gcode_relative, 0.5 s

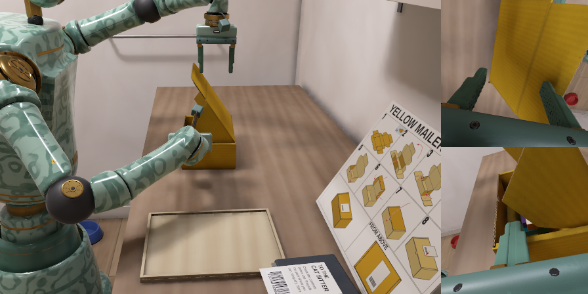R 503 -74 90, 7 95 -32, 100 -7 0, 0. L 580 30 268, -1 1 -100, -100 8 1, 74. Base. Camera 473 -1164 542, 9 91 -40, 100 -10 1

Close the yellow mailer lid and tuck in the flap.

T1 G91 G1 X1.7 Y-0.2 Z-6.0 A0.0 B0.0 C0.0 S0.2
T2 G91 G1 X0.4 Y-0.6 Z-0.5
